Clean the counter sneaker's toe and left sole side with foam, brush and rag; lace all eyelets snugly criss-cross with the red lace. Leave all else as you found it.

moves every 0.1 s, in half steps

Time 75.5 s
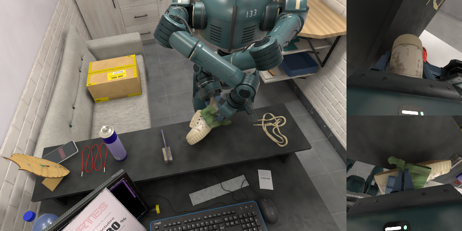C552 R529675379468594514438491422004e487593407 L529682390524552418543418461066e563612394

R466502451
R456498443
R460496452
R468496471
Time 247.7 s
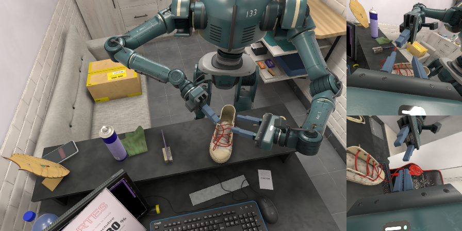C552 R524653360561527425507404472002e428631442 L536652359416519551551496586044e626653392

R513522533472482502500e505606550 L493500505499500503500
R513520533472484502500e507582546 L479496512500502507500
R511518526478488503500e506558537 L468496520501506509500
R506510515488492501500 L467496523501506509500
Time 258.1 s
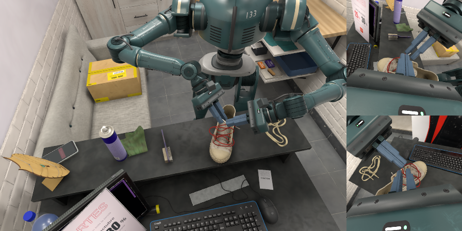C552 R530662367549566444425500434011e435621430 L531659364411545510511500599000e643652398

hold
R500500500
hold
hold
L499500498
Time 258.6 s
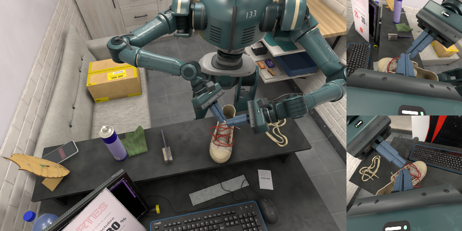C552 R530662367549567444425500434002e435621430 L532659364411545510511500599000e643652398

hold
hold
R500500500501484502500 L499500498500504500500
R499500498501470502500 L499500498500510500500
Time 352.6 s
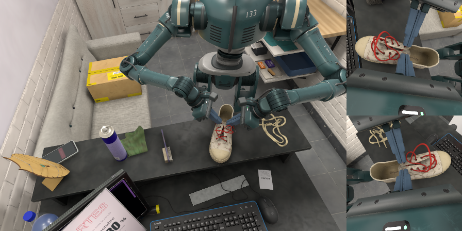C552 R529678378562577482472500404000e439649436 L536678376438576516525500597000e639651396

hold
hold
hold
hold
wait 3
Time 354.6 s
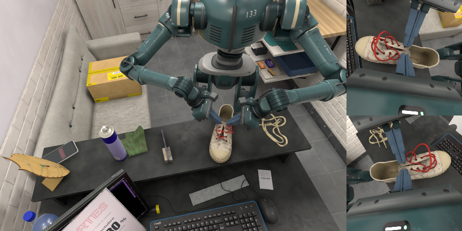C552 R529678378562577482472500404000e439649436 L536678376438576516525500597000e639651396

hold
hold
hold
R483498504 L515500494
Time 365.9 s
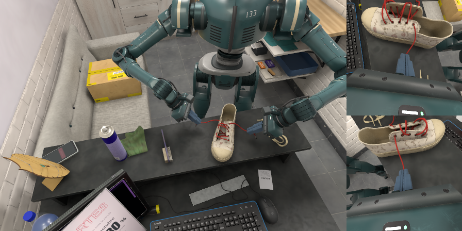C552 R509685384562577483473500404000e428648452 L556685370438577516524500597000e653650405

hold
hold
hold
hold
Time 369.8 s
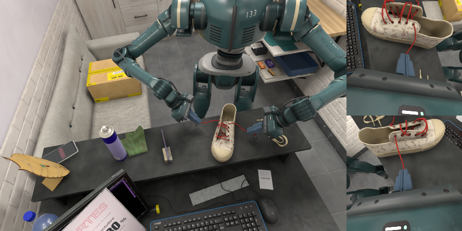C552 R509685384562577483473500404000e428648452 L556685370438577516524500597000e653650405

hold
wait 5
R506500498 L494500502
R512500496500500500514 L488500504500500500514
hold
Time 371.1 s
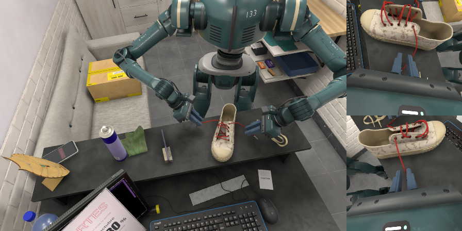C552 R511685383562577483473500404014e429648451 L555685371438577516524500597014e652650404

hold
hold
R500496500 L500496500
R497476499 L504478499499500498500
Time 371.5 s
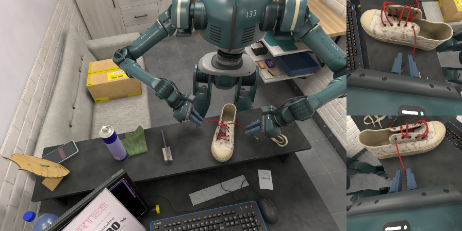C552 R511684383562577483473500404014e429648451 L555684371438577516525500597014e652650404

R499454496501500504508 L508458502496504498540
R521448478505502518500 L506460513484520491540
R546450458511502534506 L504474527471538483540
R559458442515502546500 L504486534464548479540
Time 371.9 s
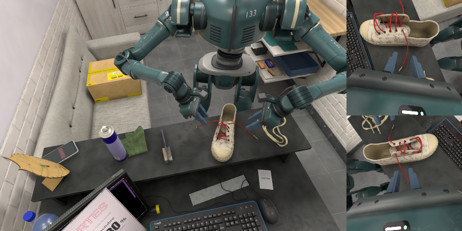C552 R517673377548587487472501404024e434643438 L556677374447584514543512590041e651646401

R559466435515502550500 L502490535462550477540
R558476433514502551500 L503490537462552477540
R552488435514502549500 L502490535461552479538
R540494445510500539500 L501490533460550477500
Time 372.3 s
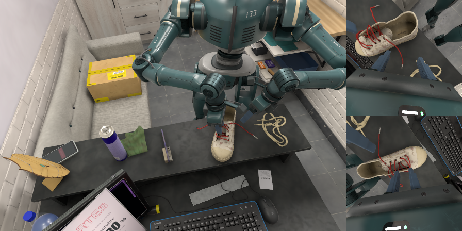C552 R529669363513599497470501405024e460631412 L557675382466594503576525561077e648642397

R525498463507500527500 L501488533461550476500
R512500482504500512500 L497486534462550477500
L493488532462552477500
L481490528460550477500
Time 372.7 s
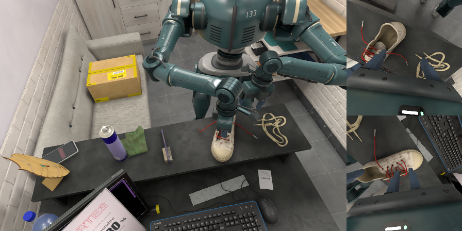C552 R531668359504600500470501405024e472626407 L556673389481597484595522520092e641638392

L465490524460550477500
L443492520462550477500e405470458
L429494517464548479500e394450459
L434496514470540482500e402452471
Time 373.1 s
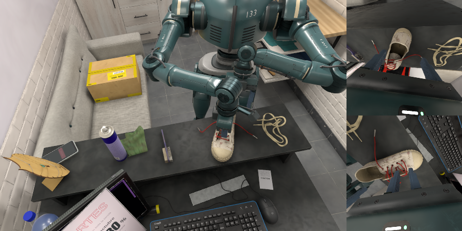C552 R531668359504600500470501405024e471626407 L544671393487592462598506480092e622631383

R500500500 L452498509479528488500
L473500504489514495500
hold
L500500500500500500500
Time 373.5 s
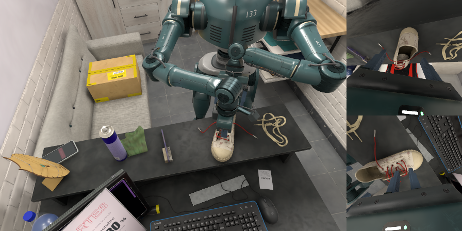C552 R531668359504600500470501405024e471627407 L539671394487589457596500471092e612628381

hold
hold
hold
hold
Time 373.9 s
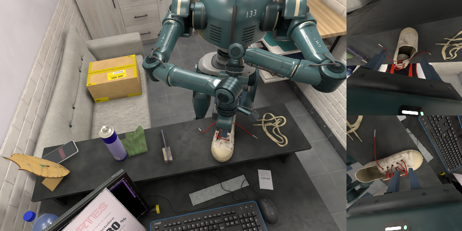C552 R531668359504600500470501405024e471627407 L539671394487589457596500471092e612628381

hold
hold
hold
hold
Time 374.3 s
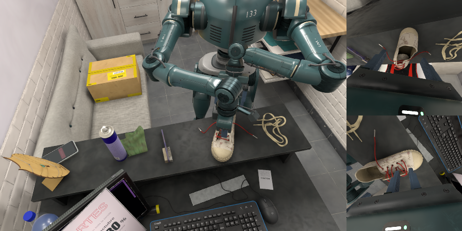C552 R531668359504600500470501405024e471627407 L539671394487589457596500471092e612628381

hold
hold
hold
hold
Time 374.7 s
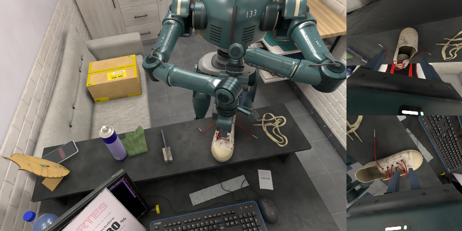C552 R531668359504600500470501405024e471627407 L539671394487589457596500471092e612628381

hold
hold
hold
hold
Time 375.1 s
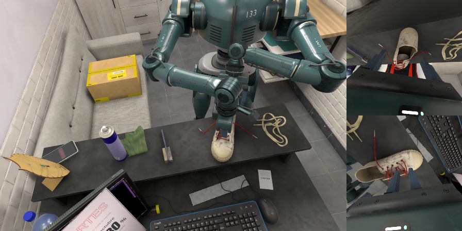C552 R531668359504600500470501405024e471627407 L539671394487589457596500471092e612628381

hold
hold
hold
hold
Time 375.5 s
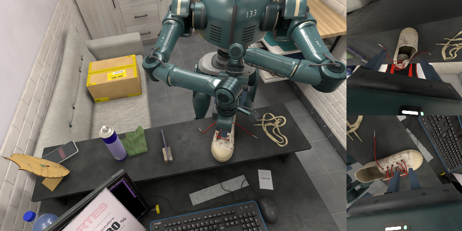C552 R531668359504600500470501405024e471627407 L539671394487589457596500471092e612628381

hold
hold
R500502500 L499502498
R497518499499500503500 L497518492
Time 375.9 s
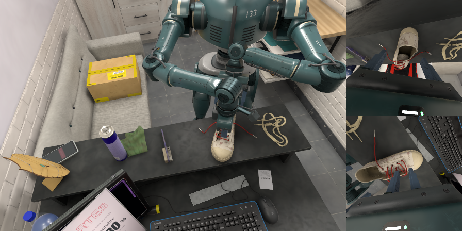C552 R531669359504600499470501405024e471627407 L539671394487589457596500471092e612628381

R493534500 L497538485
R494538499498498501500 L495556479500502500500
R496534501 L494564477
R498530501 L494556480
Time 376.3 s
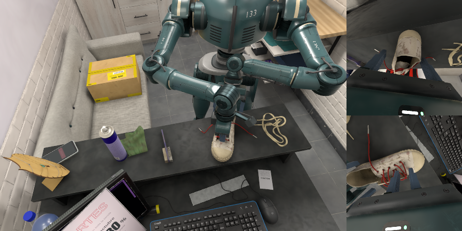C552 R530676359503600499471500404024e470630408 L538682390486589457595500470092e614633382

R500526500 L496544483
R500516500 L498532487
L498526490
L498524490
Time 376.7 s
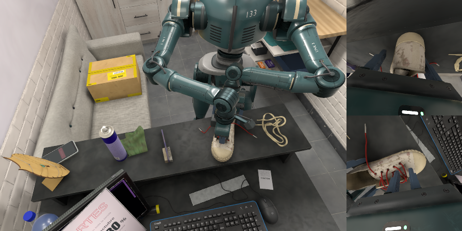C552 R530679359503600499471500404024e470632408 L537690387486589457595500470092e615636383

L497522492
L499512496
L499504498
L499504498500500500460
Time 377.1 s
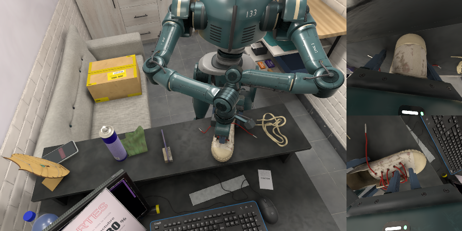C552 R530679359503600499471500404024e470632408 L537692386486589457595500470092e615637383

L499504498500500500460
L499504498500500500460
L499504498498500501460
L499504498498500501460
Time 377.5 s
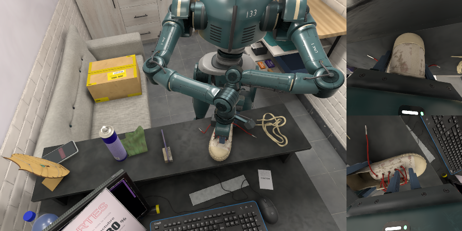C552 R530679359503600499471500404024e470632408 L537692386486589457595500470067e615637383

L498504501500500500460
L500504500498500501490
L500504500498500501490
L500504500500500500490
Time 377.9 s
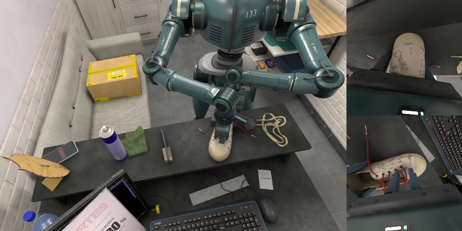C552 R530679359503600499471500404024e470632408 L537692386486590458595500470067e615637383

hold
hold
hold
hold
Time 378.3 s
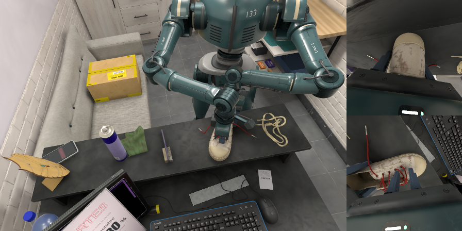C552 R530679359503600499471500404024e470632408 L537692386487590458595500470067e615637383

R500500500500500500476
hold
hold
hold
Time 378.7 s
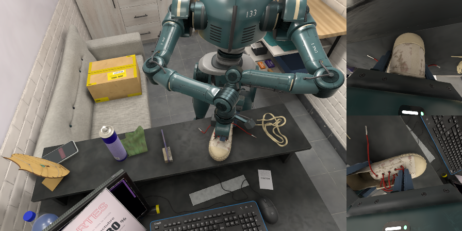C552 R530679359503600499471500404002e470632408 L537692386486590458595500470067e615637383

hold
hold
hold
hold
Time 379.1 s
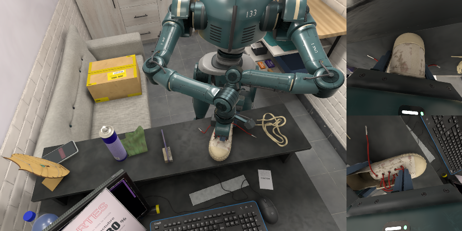C552 R530679359503600499471500404002e470632408 L537692386486590458595500470067e615637383

hold
hold
R499500496
R500500493
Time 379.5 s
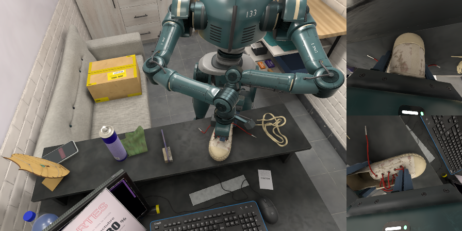C552 R530679359503600499471500404002e470632408 L537692386487590458595500470067e615637383

R499498491
R498496490
R496496488
R498498490
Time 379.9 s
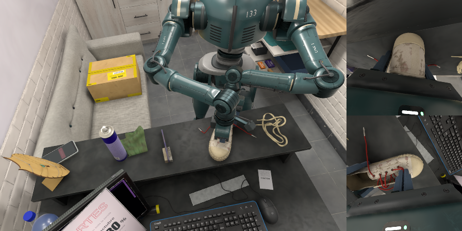C552 R529679357503600499471500404002e471631407 L537692386487590458595500470067e615637383

R498498490
R499498488
R499496488
R498496490
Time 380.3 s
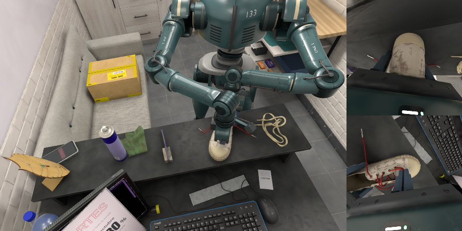C552 R529678355503600499471500404002e473630407 L537692386486590458595500470067e615637383

R498496490
R496498488
R496498488
R498498490
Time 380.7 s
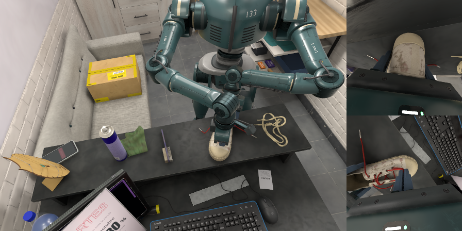C552 R529678353503600499471500404002e474630407 L537692386487590458595500470067e615637383

R496496488
R498494487
R500500500500500500500 L500500500500500500500
hold
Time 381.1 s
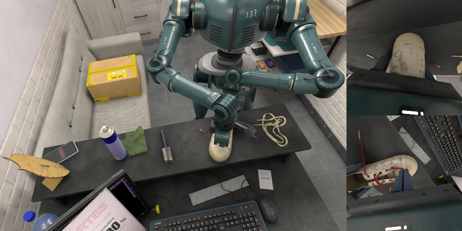C552 R528678352503600500471501404002e474629406 L537692385487590457596500471067e615637383

hold
R500498500
hold
hold
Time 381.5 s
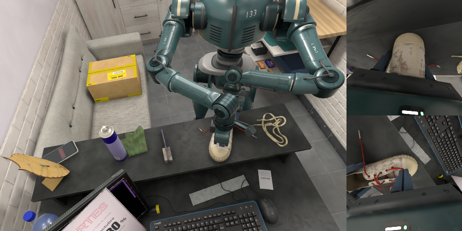C552 R528678352503600500471501404002e474629406 L537692385487590458596500470067e615637383

R500498500498500501500
R501500504
R502502506500502500516
R502502506
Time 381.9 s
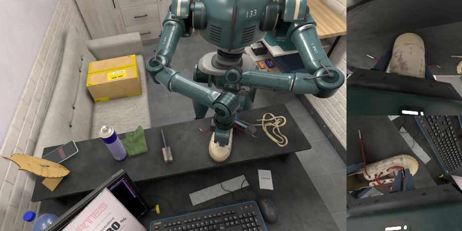C552 R529678353503600499470500404012e474630407 L537692385487590458596500470067e615637383

R501500504500500500500
hold
R500502500
hold
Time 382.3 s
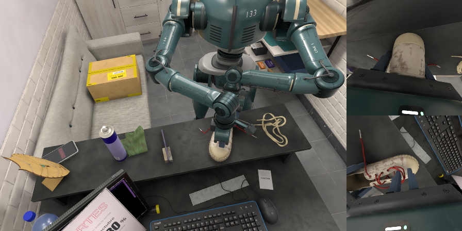C552 R529678354503600499471500404018e473630407 L537692385487590458596500470067e615637383

R500498500500500500508
R499480503
R501462509
R509460530500502500500
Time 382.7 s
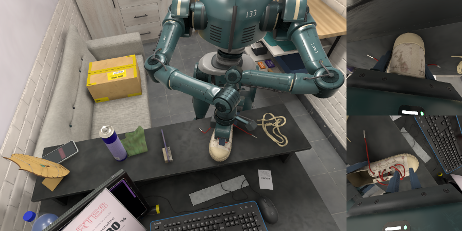C552 R529673355503600499470500404026e473628406 L537692385487590458596500470067e615637383

R515468553500504500500
R517478566499506498500
R515490567499508498500
R511510551
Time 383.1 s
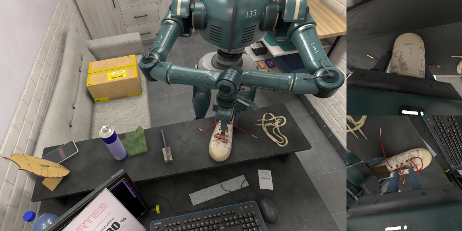C552 R532669369503600497466499406026e468627408 L537692385487590458596500470067e615637383

R508526529
R504532512
R501530504
R500524500
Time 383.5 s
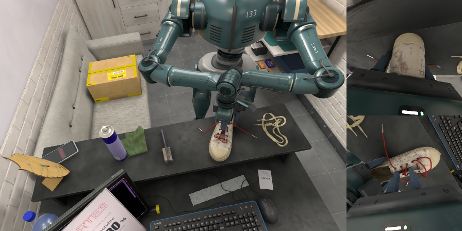C552 R533675371503600498466499406026e466631409 L537692385487590458596500470067e615637383

R500522500
hold
R500504500
hold
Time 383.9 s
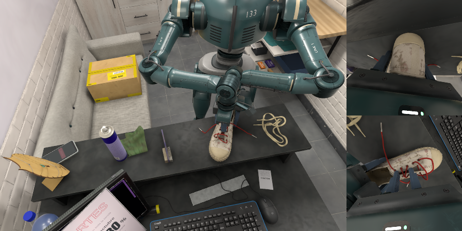C552 R533677371503600498466499406026e466632409 L537692385487590458596500470067e615637383

hold
hold
hold
R500502500
R500504500
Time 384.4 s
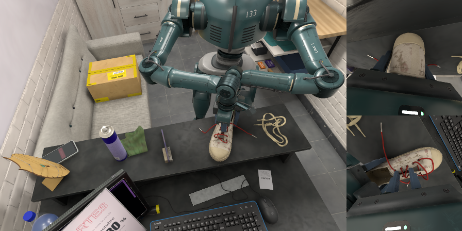C552 R533678371503600498466499406026e466632409 L537692385487590458596500470067e615637383

R500504500
R500504500500502500474
R500502500
hold
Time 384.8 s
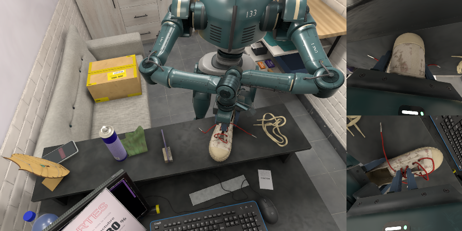C552 R533678371503600498465499406010e466633410 L537692385487590458596500470067e615637383

hold
hold
R500502500
hold
